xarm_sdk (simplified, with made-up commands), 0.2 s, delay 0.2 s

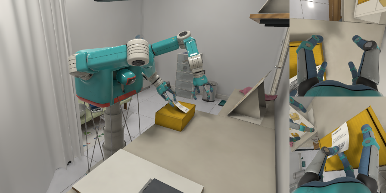R 397 102 934, 66 28 -70, -68 -19 -71, 0, tips 0 -4 123, 76 0 122, 0 5 122, -77 0 122. L 533 223 962, 25 27 -93, 63 68 37, 95, tips 0 54 124, 54 0 123, 0 -54 124, -54 0 124. Base. Camera 803 -856 1327, -51 79 -34, 84 55 2
right.set_servo_cartesian([397.0, 101.6, 933.6, -134.6, 3.9, -70.5])
right.set_gripper_position(0)
right.move_thumb(0.0, -4.0, 122.6)
right.move_index(75.6, 0.0, 121.8)
right.move_middle(0.0, 5.2, 122.3)
right.move_ring(-76.7, 0.0, 121.6)
left.set_servo_cartesian([532.7, 222.8, 962.1, 158.2, 0.0, 136.9])
left.set_gripper_position(638)
left.move_thumb(0.0, 54.3, 123.6)
left.move_index(53.7, 0.0, 123.5)
left.move_middle(0.0, -53.8, 123.5)
left.move_ring(-54.1, 0.0, 123.7)
base.move(0.0, 0.0, 0.0)

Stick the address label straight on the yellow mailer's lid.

right.set_servo_cartesian([380.8, 100.4, 907.8, -134.7, 4.0, -70.5])
right.move_thumb(0.0, 3.9, 118.0)
right.move_index(75.2, 0.0, 122.0)
right.move_middle(0.0, -5.6, 115.3)
right.move_ring(-76.4, 0.0, 121.7)
left.set_servo_cartesian([532.2, 222.0, 957.6, 158.2, 0.0, 136.9])
left.set_gripper_position(641)
left.move_index(54.0, 0.0, 123.4)
left.move_middle(0.0, -54.1, 123.5)
left.move_ring(-54.5, 0.0, 123.6)
base.move(0.1, 0.0, 0.0)
